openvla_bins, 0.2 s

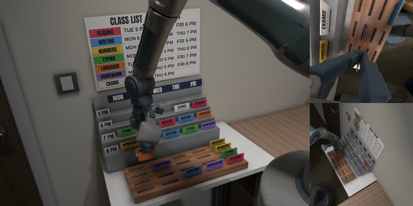R -31 167 846, 7 92 38, 34 34 -88, 1. Camera 591, -7 -92 -39

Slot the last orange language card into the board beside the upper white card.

138 98 149 130 127 130 0
